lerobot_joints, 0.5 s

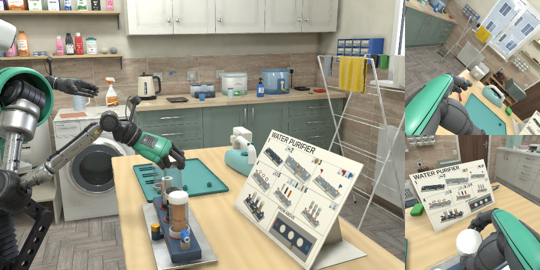R joints -34 20 78 127 49 -74 56, 218 -631 225, 62 8 -78, 13 -99 0, 48, tips 14 14 124, 24 76 125, 6 77 125, -10 43 56, -22 42 51. L joints 29 39 -9 118 76 -58 67, 494 95 366, 1 -96 -27, -100 -4 8, 96, tips 15 12 123, 21 -106 124, 4 -106 125, -13 -107 122, -28 -104 102. Torso joints 335. Base. Camera -580 -1316 570, 79 56 -24, 58 -82 -2
{"right_j1.pos": -33.8, "right_j2.pos": 20.5, "right_j3.pos": 78.1, "right_j4.pos": 127.4, "right_j5.pos": 48.7, "right_j6.pos": -74.0, "right_j7.pos": 55.9, "right_grip.pos": 50, "right_thumb_x.pos": 14.5, "right_thumb_y.pos": 13.5, "right_thumb_z.pos": 124.3, "right_index_x.pos": 23.8, "right_index_y.pos": 76.2, "right_index_z.pos": 125.0, "right_middle_x.pos": 5.7, "right_middle_y.pos": 77.0, "right_middle_z.pos": 125.0, "right_ring_x.pos": -9.7, "right_ring_y.pos": 43.2, "right_ring_z.pos": 55.7, "right_little_x.pos": -22.1, "right_little_y.pos": 42.1, "right_little_z.pos": 50.8, "left_j1.pos": 29.0, "left_j2.pos": 38.8, "left_j3.pos": -8.8, "left_j4.pos": 118.5, "left_j5.pos": 76.1, "left_j6.pos": -58.3, "left_j7.pos": 67.0, "left_grip.pos": 100, "left_thumb_x.pos": 15.1, "left_thumb_y.pos": 12.0, "left_thumb_z.pos": 123.1, "left_index_x.pos": 21.1, "left_index_y.pos": -105.6, "left_index_z.pos": 124.2, "left_middle_x.pos": 4.0, "left_middle_y.pos": -106.2, "left_middle_z.pos": 125.3, "left_ring_x.pos": -12.6, "left_ring_y.pos": -106.9, "left_ring_z.pos": 121.5, "left_little_x.pos": -28.1, "left_little_y.pos": -104.4, "left_little_z.pos": 102.2, "t1.pos": 335.2, "forward.pos": 0.0, "left.pos": 0.0, "turn_left.pos": 0.0}

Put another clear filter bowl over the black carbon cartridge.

{"right_j1.pos": -34.0, "right_j2.pos": 14.5, "right_j3.pos": 71.9, "right_j4.pos": 124.7, "right_j5.pos": 45.1, "right_j6.pos": -65.1, "right_j7.pos": 52.3, "right_grip.pos": 35, "right_thumb_x.pos": 16.0, "right_thumb_y.pos": 34.9, "right_thumb_z.pos": 121.1, "right_index_x.pos": 22.7, "right_index_y.pos": 65.2, "right_index_z.pos": 123.3, "right_middle_x.pos": 6.4, "right_middle_y.pos": 66.9, "right_middle_z.pos": 122.8, "right_ring_x.pos": -9.8, "right_ring_y.pos": 42.5, "right_ring_z.pos": 55.8, "right_little_x.pos": -21.8, "right_little_y.pos": 42.1, "right_little_z.pos": 50.7, "left_j1.pos": 28.9, "left_j2.pos": 38.8, "left_j3.pos": -8.7, "left_j4.pos": 118.5, "left_j5.pos": 76.1, "left_j6.pos": -58.2, "left_j7.pos": 67.0, "left_grip.pos": 100, "left_thumb_x.pos": 15.0, "left_thumb_y.pos": 12.0, "left_thumb_z.pos": 123.1, "left_index_x.pos": 21.1, "left_index_y.pos": -105.6, "left_index_z.pos": 124.2, "left_middle_x.pos": 4.0, "left_middle_y.pos": -106.2, "left_middle_z.pos": 125.3, "left_ring_x.pos": -12.6, "left_ring_y.pos": -106.9, "left_ring_z.pos": 121.5, "left_little_x.pos": -28.1, "left_little_y.pos": -104.4, "left_little_z.pos": 102.2, "t1.pos": 335.4, "forward.pos": 0.0, "left.pos": 0.0, "turn_left.pos": 0.0}
